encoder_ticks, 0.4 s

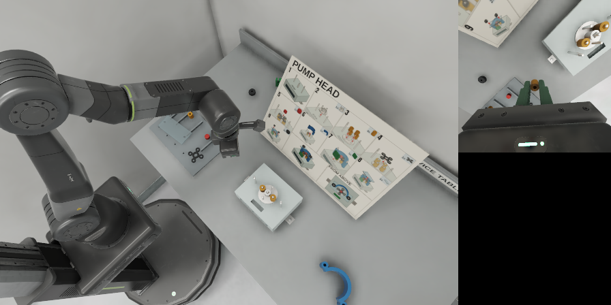R joints 11 34 91 0 55 28, 505 -155 132, 0 0 -100, -63 -78 0, 17. Torso joints 487. Camera 347 -483 941, 16 37 -91, 72 -68 -15
2177,2433,3082,2052,2676,2362,17,487

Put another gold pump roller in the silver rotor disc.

2275,2450,2998,2049,2746,2062,0,487
